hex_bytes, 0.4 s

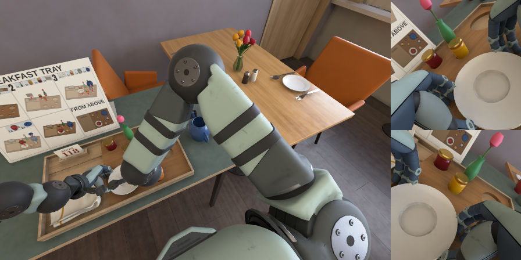R -195 571 234, -23 96 -14, -23 8 97, 35, tips 8 14 104, 17 63 105, 4 60 104, -10 54 101. L -296 570 204, 26 97 0, 24 -7 -97, 43, tips 13 -12 104, 18 -68 105, 4 -66 105, -11 -66 101. Base. Head -26 53. Camera 604, 0 80 60, 100 0 0

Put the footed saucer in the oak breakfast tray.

7C08007F58008008009628008008008008008008008008008008008007C37FF7F380080080076780280E8008008008007F57E48038047E180B800800800800800
